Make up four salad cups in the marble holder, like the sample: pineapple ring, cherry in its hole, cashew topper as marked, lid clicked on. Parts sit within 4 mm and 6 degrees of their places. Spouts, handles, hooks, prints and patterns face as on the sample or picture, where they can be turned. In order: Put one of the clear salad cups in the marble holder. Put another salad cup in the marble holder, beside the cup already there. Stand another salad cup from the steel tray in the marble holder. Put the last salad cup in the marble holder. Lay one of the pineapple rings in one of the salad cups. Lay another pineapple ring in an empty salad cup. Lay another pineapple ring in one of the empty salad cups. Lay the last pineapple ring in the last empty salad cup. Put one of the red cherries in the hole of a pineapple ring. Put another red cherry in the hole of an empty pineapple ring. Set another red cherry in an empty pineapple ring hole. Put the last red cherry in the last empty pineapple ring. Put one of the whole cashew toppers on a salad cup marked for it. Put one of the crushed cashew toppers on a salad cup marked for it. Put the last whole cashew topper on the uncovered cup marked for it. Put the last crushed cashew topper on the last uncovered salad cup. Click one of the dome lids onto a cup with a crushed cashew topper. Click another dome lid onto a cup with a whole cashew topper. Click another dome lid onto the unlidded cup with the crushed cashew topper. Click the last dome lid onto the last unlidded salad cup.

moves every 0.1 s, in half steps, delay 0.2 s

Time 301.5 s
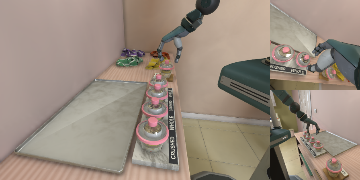C528 R534542402500600500415500552050t515514625i524579626m507579626e611425359

hold
hold
hold
hold
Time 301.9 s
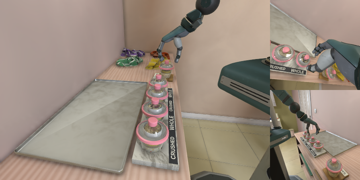C528 R534542402500600500415500552050t515514625i524579626m507579626e611425359

done
